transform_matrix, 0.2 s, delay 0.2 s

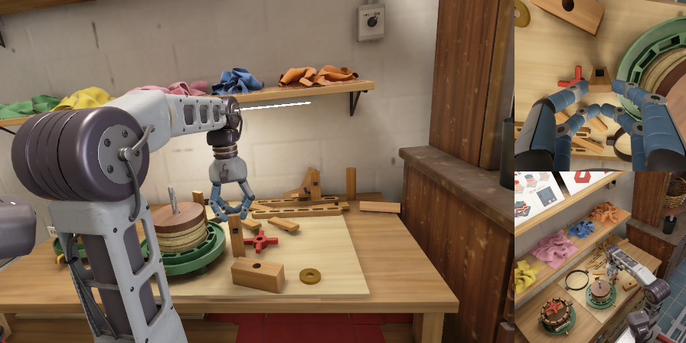R 630 -67 130, 0 0 -100, -14 99 0, 27, tips 19 -21 147, 18 21 146, -18 7 143, -18 -7 143. Base. Camera -54 -240 458, 94 14 -31, 11 -99 -11
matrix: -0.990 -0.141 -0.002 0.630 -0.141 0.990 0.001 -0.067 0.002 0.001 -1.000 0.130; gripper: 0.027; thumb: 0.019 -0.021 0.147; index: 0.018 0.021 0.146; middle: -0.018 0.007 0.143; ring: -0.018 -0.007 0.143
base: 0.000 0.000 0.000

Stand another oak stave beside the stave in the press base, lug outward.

matrix: -0.990 -0.141 -0.002 0.630 -0.141 0.990 0.001 -0.067 0.002 0.001 -1.000 0.136; gripper: 0.011; thumb: 0.019 -0.002 0.140; index: 0.018 -0.004 0.137; middle: -0.018 -0.005 0.137; ring: -0.018 0.005 0.137
